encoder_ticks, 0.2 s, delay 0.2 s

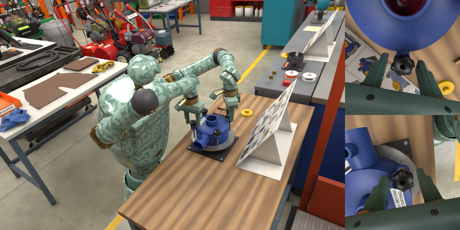R joints 145 -4 -102 101 -74 85 158, 344 86 1005, -1 -1 -100, -100 -3 1, 47. L joints 132 48 -102 110 -106 112 -119, 478 213 1004, 0 -1 -100, -60 80 0, 47. Torso joints 212. Base. Camera 879 -692 1717, -53 63 -57, 81 57 -13
3700,2004,893,3203,1201,3015,3844,47,3545,2589,892,3301,839,3327,697,47,212,0,0,2048

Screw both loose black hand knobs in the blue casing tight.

3662,2009,922,3198,1149,3057,3243,47,3517,2594,926,3304,812,3351,1296,47,213,0,0,2048
